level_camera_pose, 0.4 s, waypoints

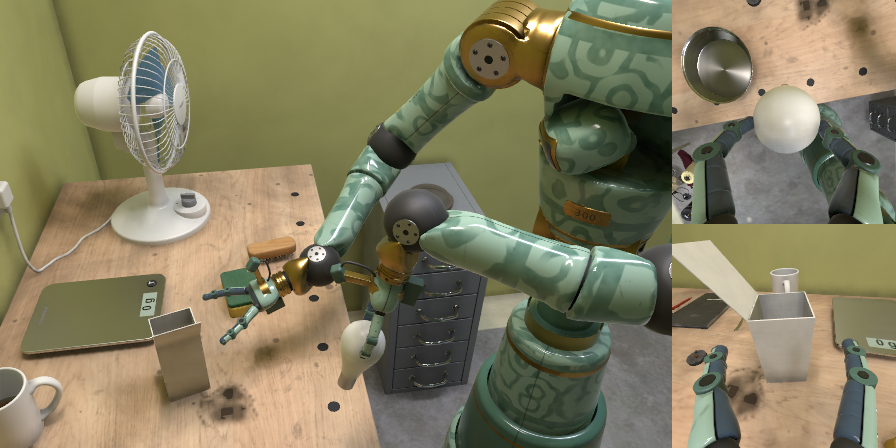R -178 606 623, -88 25 -40, -42 0 91, 83, tips 0 -50 97, 0 50 97. L 36 511 492, -27 96 -3, 10 6 99, 46, tips 0 31 96, 0 -26 96. Camera 717, 0 57 82, 100 0 0
R456652406412525460458500591083t500500500i500500500 L509628373473596497510506599046t500500500i500500500

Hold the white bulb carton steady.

R451659403411524460459499591080t500504500i500495501 L509628373473596497510506599031t500488499i500519496
